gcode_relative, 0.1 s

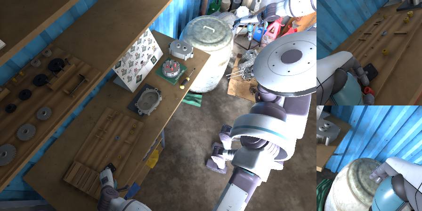R 299 -653 151, 0 0 -100, 94 -35 0, 119, tips 21 -14 152, 30 130 154, 6 130 155. L 657 624 19, 1 0 -100, -87 49 -1, 11, tips 24 -36 133, 26 -81 136, 8 -54 93. Base. Camera 324 556 1185, 23 -37 -90, -89 -44 -5

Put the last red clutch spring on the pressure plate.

T2 G91 G1 X0.0 Y0.0 Z0.0 A0.0 B0.0 C0.0 S10.2
T2 M100 (thumb) 0.0 -2.6 0.0
T2 M100 (index) 0.2 2.0 0.0
